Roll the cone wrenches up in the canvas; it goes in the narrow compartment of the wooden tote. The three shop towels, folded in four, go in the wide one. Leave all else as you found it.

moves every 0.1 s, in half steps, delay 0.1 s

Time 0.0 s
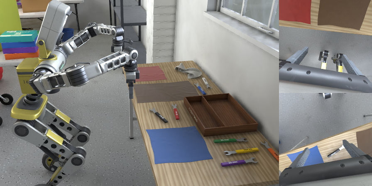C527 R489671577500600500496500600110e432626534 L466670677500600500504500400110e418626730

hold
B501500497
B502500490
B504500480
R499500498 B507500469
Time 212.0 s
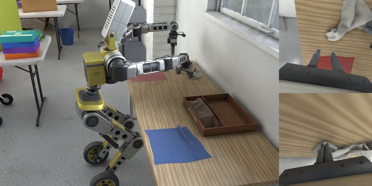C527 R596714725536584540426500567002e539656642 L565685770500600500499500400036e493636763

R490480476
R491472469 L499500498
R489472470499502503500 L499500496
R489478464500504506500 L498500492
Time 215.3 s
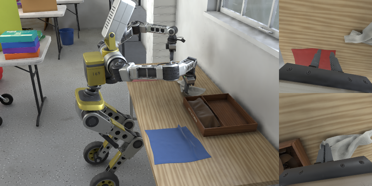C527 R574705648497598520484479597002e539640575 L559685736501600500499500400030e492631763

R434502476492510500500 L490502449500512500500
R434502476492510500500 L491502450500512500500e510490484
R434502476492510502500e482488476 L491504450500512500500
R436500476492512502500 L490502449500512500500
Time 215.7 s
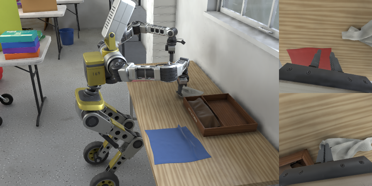C527 R560705643498599515491485598002e535638568 L557686725500600500490500400030e494629760

R437502473490512501500 L490502449500512500500
R438502469490512501500 L489504445500514500500
R441502466492514500500 L489504443500514500500
R444502461492516500500 L488504441500514500500
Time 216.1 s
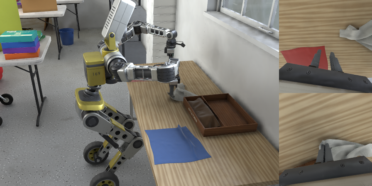C527 R547706637499600509500491600002e531638562 L554686713500600500481500402030e497629756

R445502458492516500500 L489504438500514500500
R445500458492516500500 L489504436498516501500
R445502458492516500500e472500471 L489504436498516501500e519492467
R448502460492516500500 L489502443500514500500
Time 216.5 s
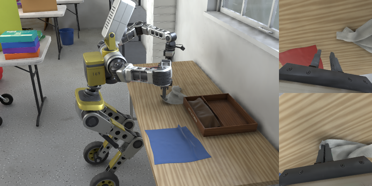C527 R535706629500600503512497599002e525639555 L552687700500600500470500405030e501628750

R467500475 L491500465
R489500491498504501500 L498502488500502500500
hold
L500500500
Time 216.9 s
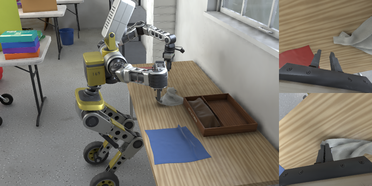C527 R529706624500600500519500598002e523639553 L551687694500600500465500406030e502628747

hold
B499500499
B490500492
B476500480
B461501468
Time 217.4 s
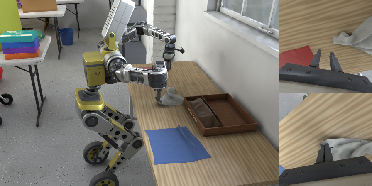C527 R527706622500600500520500598002e516639550 L549688692500600500464500407030e500628744

L499498496 B453502462
B453502463
L500500500 B463501471
B480500484
